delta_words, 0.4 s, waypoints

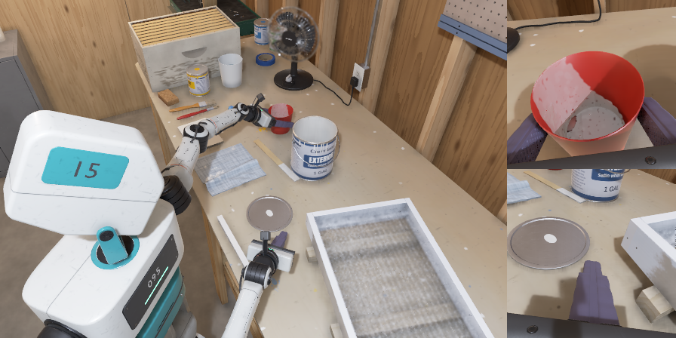R 68 1000 746, 31 47 83, 94 0 -35, 0. L 108 1012 1398, 73 49 47, 55 -1 -84, 97. Camera 1057, -2 68 73, 100 3 0

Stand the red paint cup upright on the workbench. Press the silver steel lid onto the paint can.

R right 1 down 1 away 1 tipaway 0 L down 6 tipleft 1 close 12
